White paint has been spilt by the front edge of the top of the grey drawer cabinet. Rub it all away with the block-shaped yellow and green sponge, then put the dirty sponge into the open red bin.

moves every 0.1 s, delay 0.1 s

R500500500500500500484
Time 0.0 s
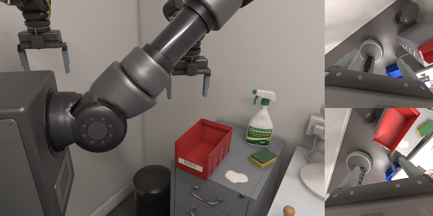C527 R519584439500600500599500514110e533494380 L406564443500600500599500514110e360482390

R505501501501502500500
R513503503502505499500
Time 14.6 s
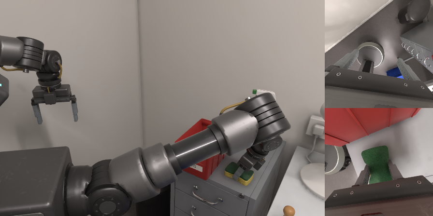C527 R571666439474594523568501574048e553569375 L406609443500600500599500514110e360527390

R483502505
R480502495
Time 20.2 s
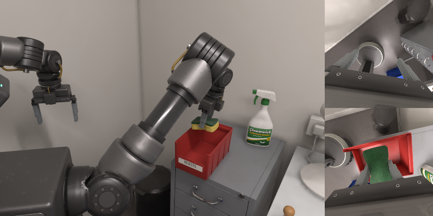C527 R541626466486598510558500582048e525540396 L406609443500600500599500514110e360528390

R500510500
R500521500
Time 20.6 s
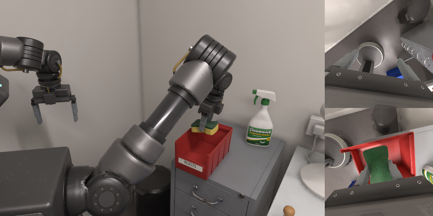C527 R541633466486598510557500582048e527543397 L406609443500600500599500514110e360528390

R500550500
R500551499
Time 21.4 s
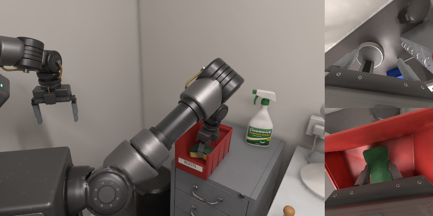C527 R541661466486598510558500582048e535558404 L406609443500600500599500514110e360528390

hold
hold
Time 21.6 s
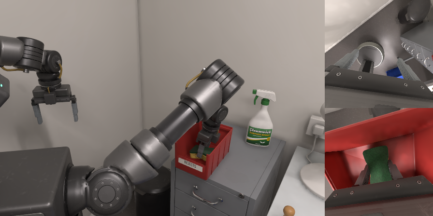C527 R541662466486598510558500582048e535558404 L406609443500600500599500514110e360528390

hold
hold
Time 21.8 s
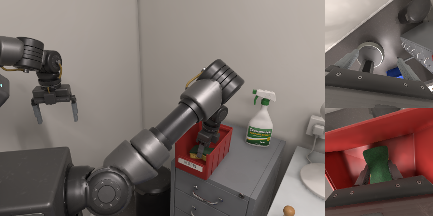C527 R541661466486598510558500582048e535558404 L406609443500600500599500514110e360528390

R500499500500500500527
hold
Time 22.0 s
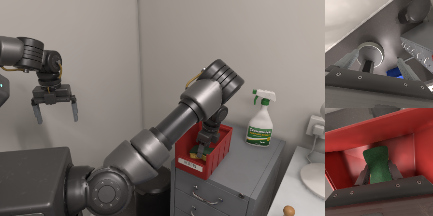C527 R541661466486598510558500582048e535558404 L406609443500600500599500514110e360528390

hold
hold
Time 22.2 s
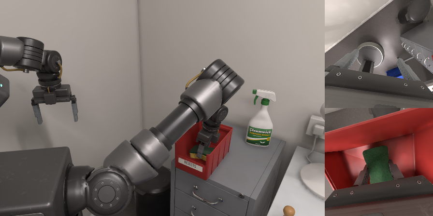C527 R541661466486598510558500582066e535558404 L406609443500600500599500514110e360528390

hold
hold
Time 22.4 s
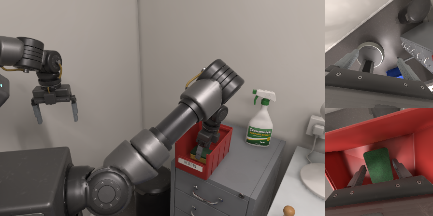C527 R541661466486598510558500582075e535558404 L406609443500600500599500514110e360528390

R500498500
R500491500
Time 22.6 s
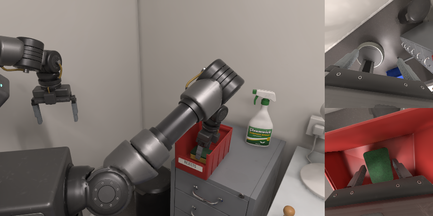C527 R541661466486598510558500582075e535558404 L406609443500600500599500514110e360528390

R500480500
R499466499
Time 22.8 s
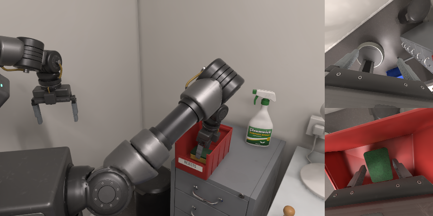C527 R541658466486598510558500582075e535556403 L406609443500600500599500514110e360528390

R499456499e488474490
R499449500
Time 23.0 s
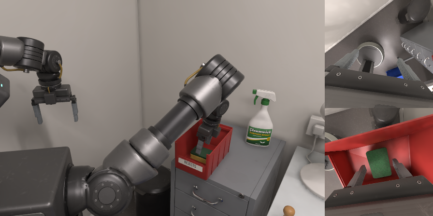C527 R541650466486598510558500582075e533552401 L406609443500600500599500514110e360527390

R500446500500500500534
R498447496
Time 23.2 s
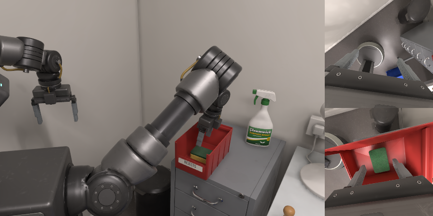C527 R541640466486598510558500582078e530546398 L406609443500600500599500514110e360527390

R495448492
R489455483e491477476
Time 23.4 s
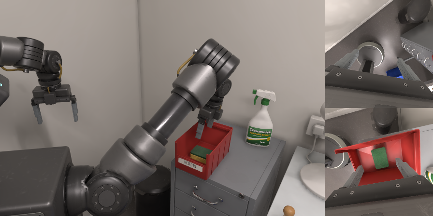C527 R540630465486598511558500582107e527541395 L406609443500600500599500514110e360527390

R484463477e499482471
R484474476e505490472
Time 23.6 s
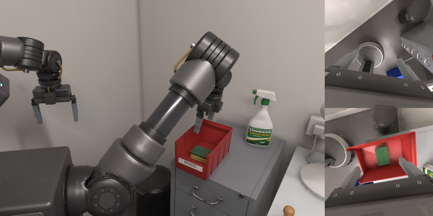C527 R537622460486598511558500582109e527537389 L406609443500600500599500514110e360527390

R487483481e507496479
R493492489e505500489
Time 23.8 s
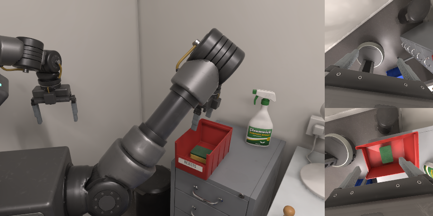C527 R534618456486598511558499582109e528536384 L406609443500600500599500514110e360527390

hold
hold
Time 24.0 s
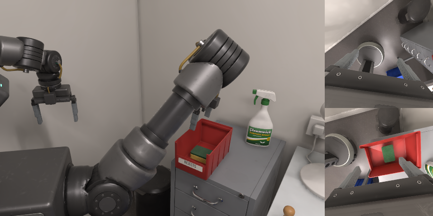C527 R534617455486598510558500582109e529536383 L406609443500600500599500514110e360527390

hold
hold
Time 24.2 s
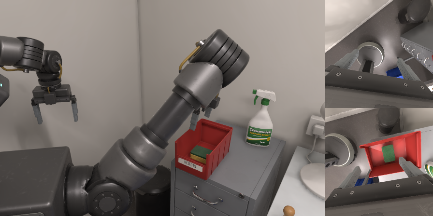C527 R534618455486598510558500582109e529536383 L406609443500600500599500514110e360527390

hold
hold
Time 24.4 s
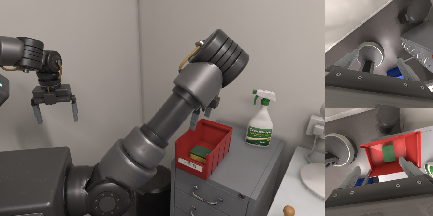C527 R534618455486598510558500582109e529536383 L406609443500600500599500514110e360527390

hold
hold
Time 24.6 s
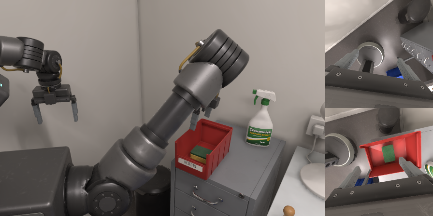C527 R534618455486598510558500582109e528536384 L406609443500600500599500514110e360527390

hold
hold
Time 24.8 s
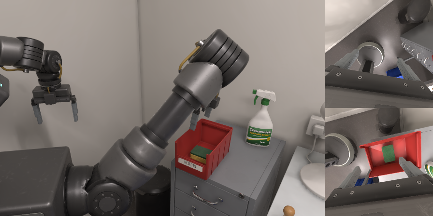C527 R534618455486598510558500582109e528536384 L406609443500600500599500514110e360527390

hold
hold
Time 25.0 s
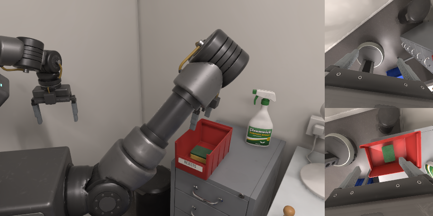C527 R534618455486598510558500582109e528536384 L406609443500600500599500514110e360527390

hold
hold
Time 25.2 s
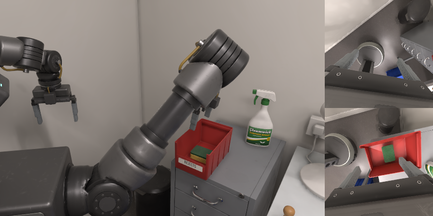C527 R534618455486598510558500582109e528536384 L406609443500600500599500514110e360527390

hold
hold
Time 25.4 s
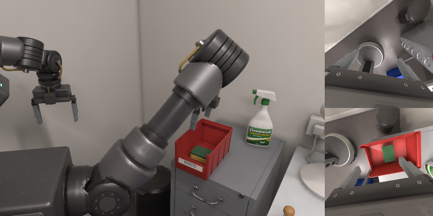C527 R534618455486598510558500582109e528536384 L406609443500600500599500514110e360527390

done
